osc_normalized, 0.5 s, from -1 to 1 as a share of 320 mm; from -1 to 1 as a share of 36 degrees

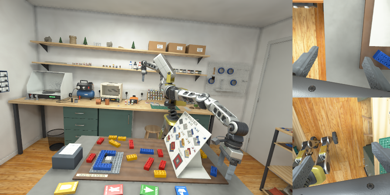R 297 -358 1283, 0 0 -100, 0 -100 0, 110. L -58 783 959, 13 2 -99, -23 -97 -5, 84. Base. Camera 373 1304 1379, -8 -98 -18, -100 7 7

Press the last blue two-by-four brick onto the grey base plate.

[0.000, 0.000, 0.000, 0.000, 0.000, 0.000, -1.00, -0.221, -0.279, -0.047, -0.107, -0.176, -0.268, -0.53, 0.000, 0.000, 0.000]
